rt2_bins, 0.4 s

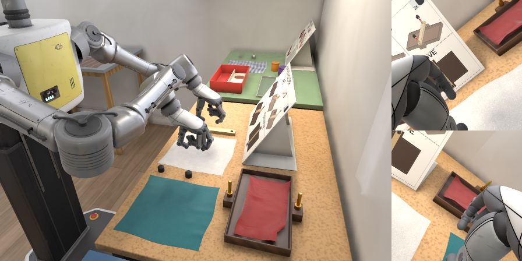R 574 37 120, 1 0 -100, 100 -3 1, 24, tips 15 22 122, 17 79 124, 7 47 80, -11 43 72. L 578 227 119, 1 0 -100, -100 3 -1, 24, tips 15 -22 122, 17 -79 124, 7 -47 80, -11 -44 71. Base. Camera 809 -685 627, -26 82 -50, 96 29 -3

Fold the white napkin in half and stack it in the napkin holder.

0 91 173 126 129 129 127 195 128 128 128 128 128 128 128 128 128 128 128 128 94 173 125 128 129 126 196 128 128 128 128 128 128 128 128 128 128 128 128 128 128 128
